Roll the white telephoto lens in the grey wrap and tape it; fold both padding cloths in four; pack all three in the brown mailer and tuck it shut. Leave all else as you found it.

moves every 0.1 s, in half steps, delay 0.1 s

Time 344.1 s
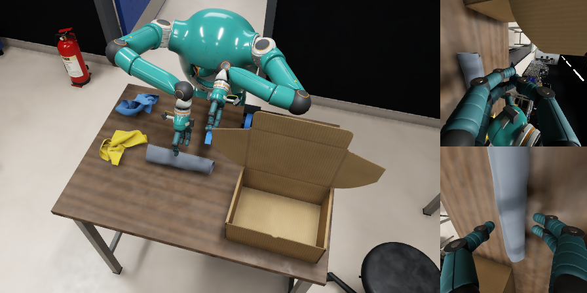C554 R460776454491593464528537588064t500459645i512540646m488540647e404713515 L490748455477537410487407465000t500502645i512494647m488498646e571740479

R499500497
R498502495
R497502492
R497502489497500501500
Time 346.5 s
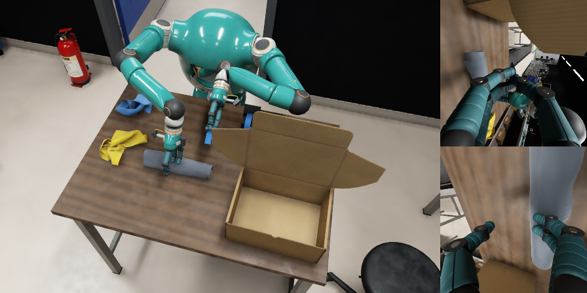C554 R453775430490592463528538588064t500459645i512540646m488540647e412720510 L490748455477537410487407465000t500502645i512494647m488498646e571740479

R492502476
R494504477
R494506477
R493506478
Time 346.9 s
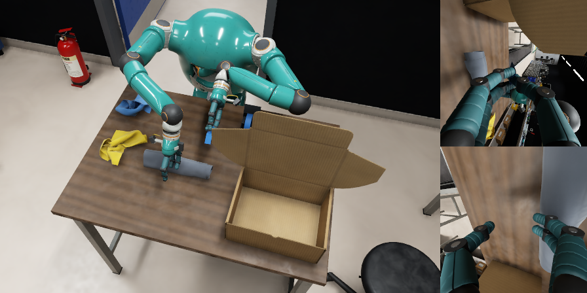C554 R452776425490592463528539588064t500459645i512540646m488540647e416722509 L490748455477537410487407465000t500502645i512494647m488498646e571740479

R495508479
R496506482
R497506485
R497504489
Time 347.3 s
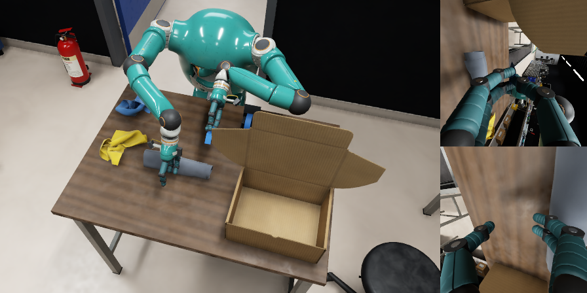C554 R451777421490592463528539588064t500459645i512540646m488540647e419724507 L490748455477537410487407465000t500502645i512494647m488498646e571740479

R497504492
R499502493
R500502496
hold
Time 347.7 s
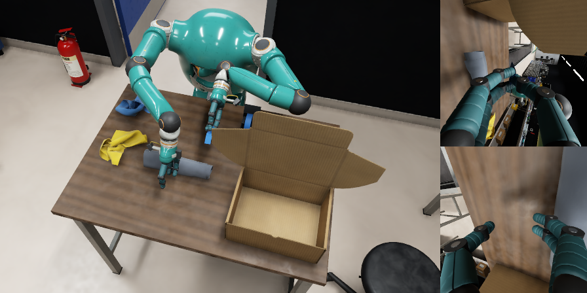C554 R450778419490592463528539588064t500459645i512540646m488540647e421726507 L490748455477537410487407465000t500502645i512494647m488498646e571740479

hold
hold
R499494502
R501486503
R502480505
